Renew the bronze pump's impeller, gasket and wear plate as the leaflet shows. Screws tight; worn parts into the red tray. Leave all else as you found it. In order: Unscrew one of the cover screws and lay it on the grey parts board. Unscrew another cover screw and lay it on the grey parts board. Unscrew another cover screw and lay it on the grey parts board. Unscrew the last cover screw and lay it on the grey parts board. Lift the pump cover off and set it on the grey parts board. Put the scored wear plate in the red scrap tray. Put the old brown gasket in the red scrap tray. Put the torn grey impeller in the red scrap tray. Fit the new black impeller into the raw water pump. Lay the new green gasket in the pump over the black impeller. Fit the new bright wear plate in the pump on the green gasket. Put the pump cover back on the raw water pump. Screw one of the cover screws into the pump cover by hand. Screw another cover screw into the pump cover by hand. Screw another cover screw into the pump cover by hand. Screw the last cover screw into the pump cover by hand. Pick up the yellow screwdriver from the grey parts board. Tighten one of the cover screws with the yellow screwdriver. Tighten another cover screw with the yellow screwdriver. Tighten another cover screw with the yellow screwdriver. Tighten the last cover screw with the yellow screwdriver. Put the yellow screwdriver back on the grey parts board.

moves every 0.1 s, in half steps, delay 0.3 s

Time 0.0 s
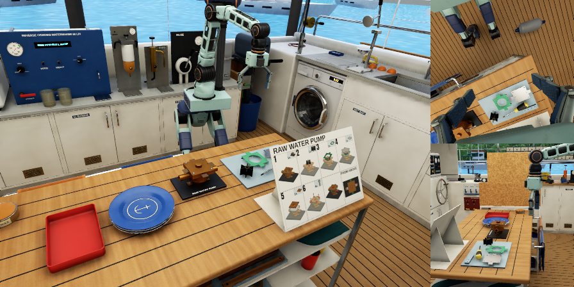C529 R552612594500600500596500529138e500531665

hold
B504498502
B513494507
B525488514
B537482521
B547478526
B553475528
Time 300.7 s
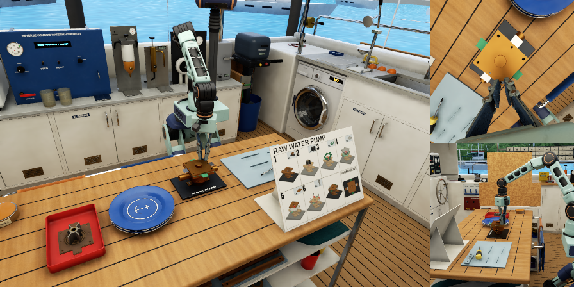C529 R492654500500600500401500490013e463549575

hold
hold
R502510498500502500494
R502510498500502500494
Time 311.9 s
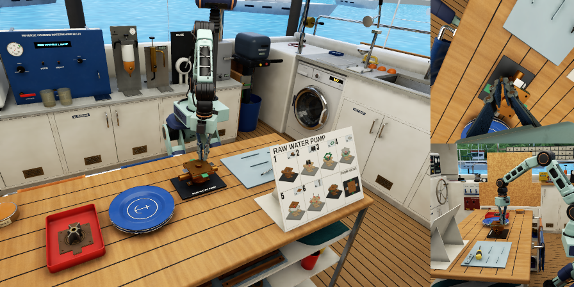C529 R492654500500600500588500453008e489544578

R504512504502624498500
R504512502502622500500
R504512502502620500500
R504512502500622500500
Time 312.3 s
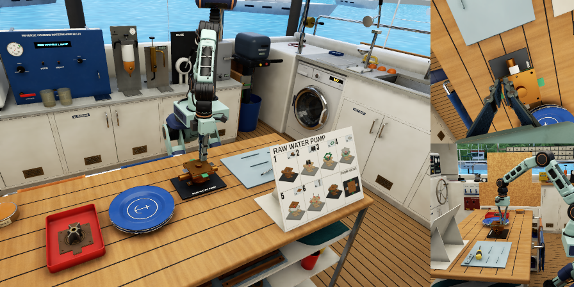C529 R491654500500600500518500402008e494545578

R504512502500622500500
R504512502500624500500
R504512500500622500500
R504512500500622500500
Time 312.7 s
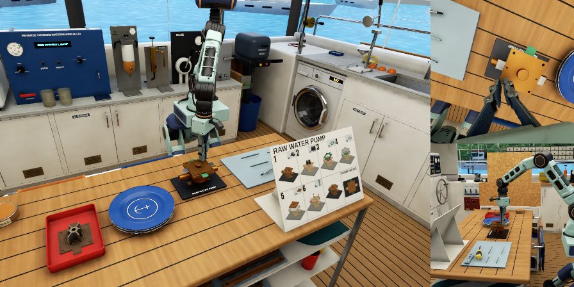C529 R491654500500600500436500423008e501546578

R502512500502612500500
R502512500502568500500
R502512502500526500500
hold
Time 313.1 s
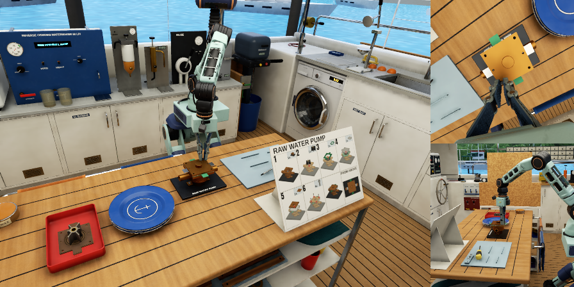C529 R492654500500600500400500499008e508548578

hold
R502512500502502500510
R502512500502502500508
hold
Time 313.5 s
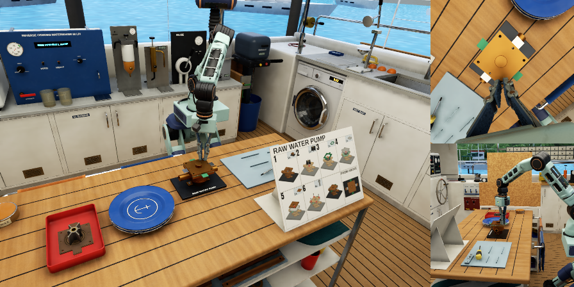C529 R492654500500600499400500509008e508548579

hold
R502510502
R500500502e508502501
R504486502500498500500e512502505
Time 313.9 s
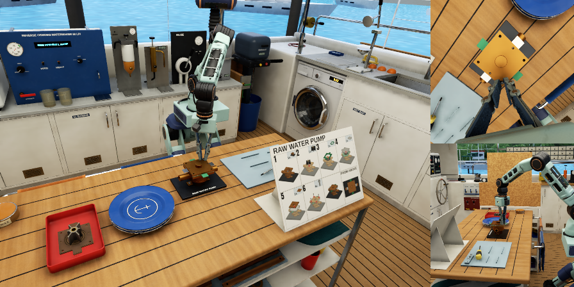C529 R492654500500600500400500509015e509548578

R514472503500486500500e513496513
R526466504500466498500e505490518
R549482509500436500500
R567500512500412500500
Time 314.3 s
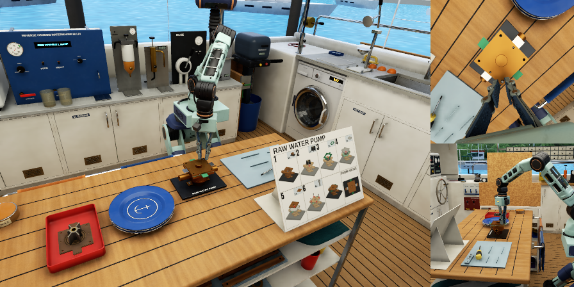C529 R493651500500600500400500505016e510548580

R577508515500400500500
R577510517500394500500
R577510517500394500500
R577510515500394500500
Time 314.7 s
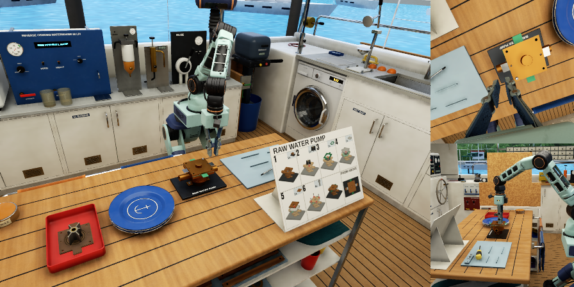C529 R506650503500600500415500447016e511546584

R579510515500394498500
R579510517500394498500
R577510517500396500500
R577510515500394500500
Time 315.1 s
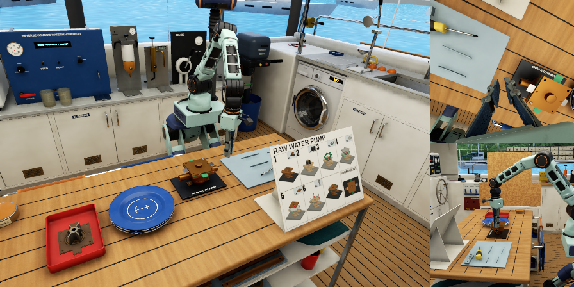C529 R523652506500600500479500402016e511545585

R579510515500394500500
R577510517500394498500
R581510517500392498500
R577510515500396500500
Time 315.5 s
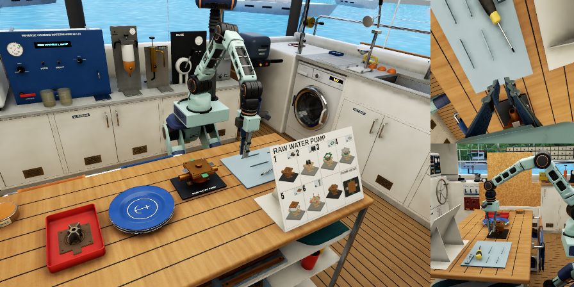C529 R540654510499600500555500416016e513546584

R579510517500394500500
R577510517500394500500
R577512517500394498500
R577512515500394498500
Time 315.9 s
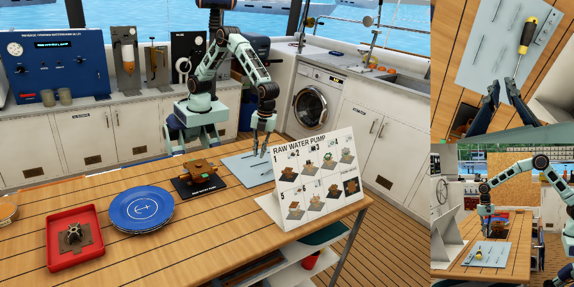C529 R557656513499600500598501481016e516549582

R577510515500394500500
R579510517500394500500
R579510517500394498500
R577510515500394498500
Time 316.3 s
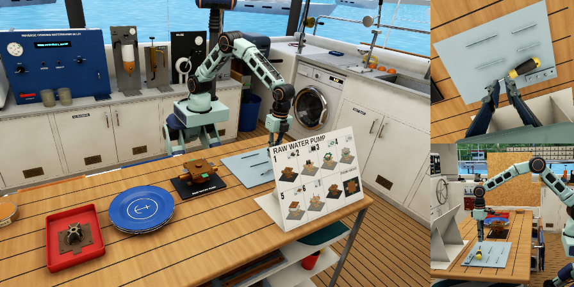C529 R574659517499600500581500558016e520555577

R577510515500396498500
R577512517500396500500
R571514515498402500500
R563520514498414498500
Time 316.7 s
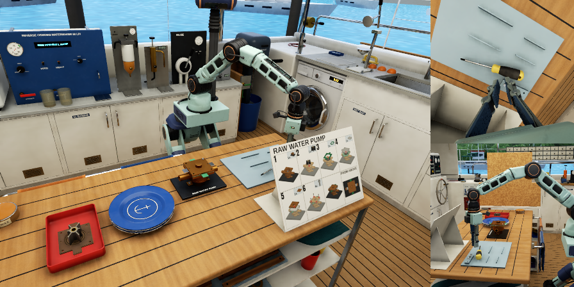C529 R591661520500600500515500599016e526563572

R541534507500446498500
R518542503500476498500
R506528502500492498500
hold
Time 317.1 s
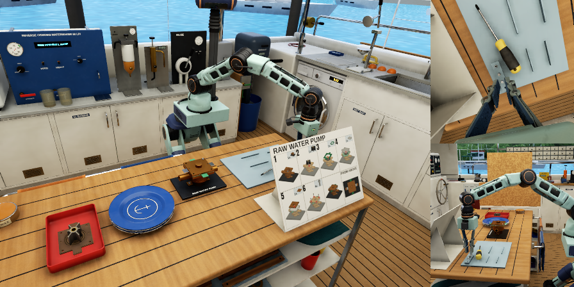C529 R604666523499600500457500590016e533573569

hold
R500512500
R500522500
hold
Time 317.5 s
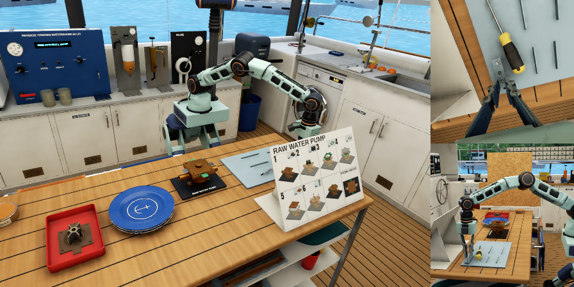C529 R605669523500600500454500589016e534574569

R500504500
hold
R500500500500500500484
hold
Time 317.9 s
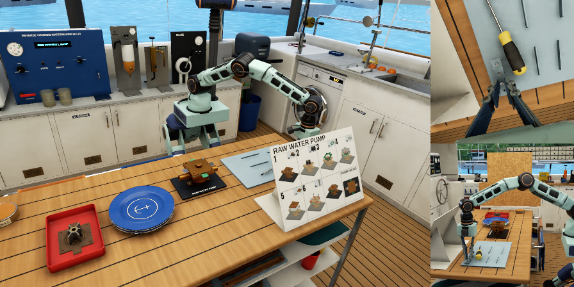C529 R604672523500600500454500589016e534575568

hold
hold
hold
hold
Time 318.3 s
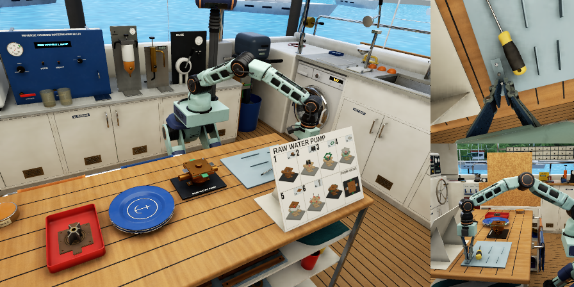C529 R604672523500600500454500589008e534575568

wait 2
R500488500
R500474500
R500452500
R498432498
R488406495500496502500
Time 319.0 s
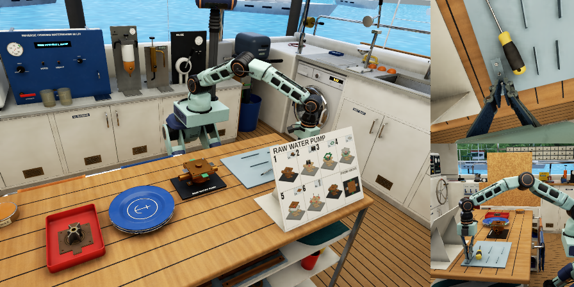C529 R605669523500600500454500589008e534574569

R473394490500492502500
R438422478500484500500
R403458462500474500500
R385486453502468500500
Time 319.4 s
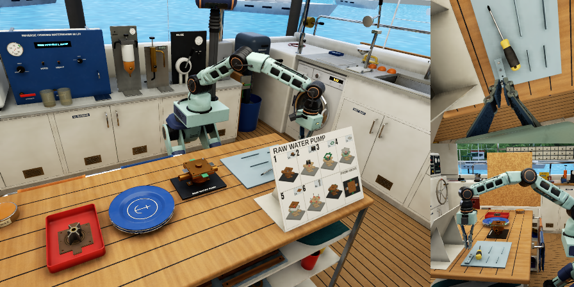C529 R602651522500600500451500587008e530568571

R383496454502466502500
R381500454500468502500
R379500454500468502500
R381500454500466500500e425482491
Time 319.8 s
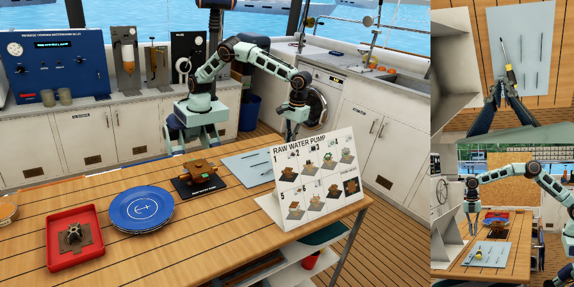C529 R579645513500600500433500574008e514558570

R381500454500466500500e427488491
R381500454500468502500e433492492
R383502454500468502500
R381500452500468502500
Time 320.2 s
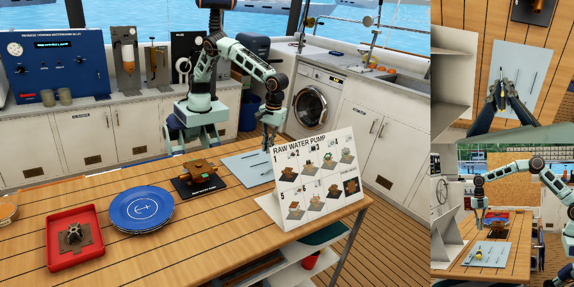C529 R553645503501600500417501556008e498553568

R381500454500468500500
R381500454498466500500
R381502454498466502500
R383500454500468502500
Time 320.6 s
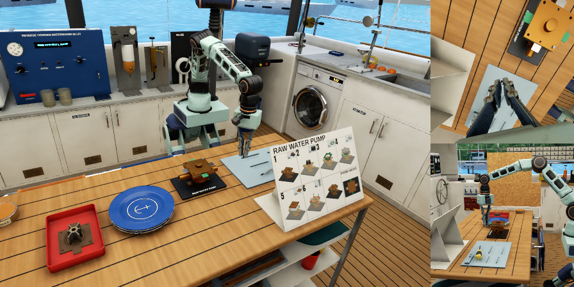C529 R527645493500600500406500534008e484553566

R383500454500468502500
R383502454500468500500
R391504457498470500500
R422518469498478502500
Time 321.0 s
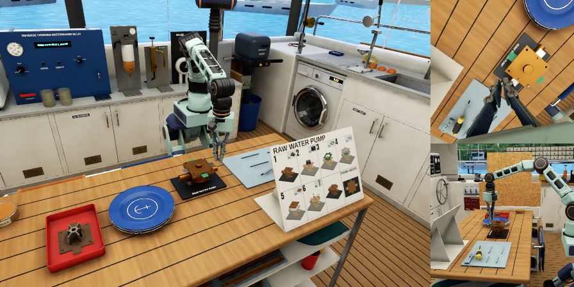C529 R501645483500600501400500510008e473557564

R457530483498488502500
R484524493500494502500
hold
hold
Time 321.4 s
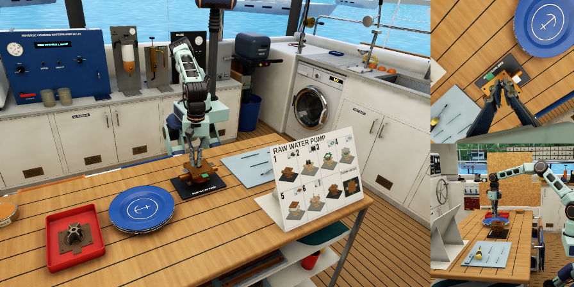C529 R484649476500600500400500493008e465562560

hold
R501502492
R501504484
R501506488
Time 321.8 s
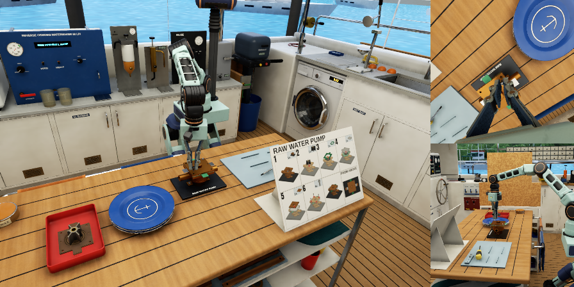C529 R483650476500600500400500492008e465563560

R502506496
R502504500
R500504500
R500504500
